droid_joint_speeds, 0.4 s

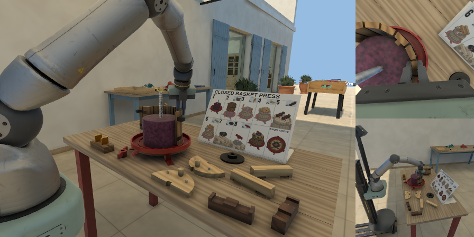R joints 28 44 48 89 -27 47 -27, 652 84 183, 20 23 -95, 77 -64 0, 12. Torso joints 462. Base. Camera -27 -483 361, 74 63 -23, 65 -76 1

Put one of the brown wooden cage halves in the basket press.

[0.00, 0.01, -0.01, 0.00, 0.00, -0.01, 0.00, 1.00, 0.000, 0.000, 0.000, 0.000]
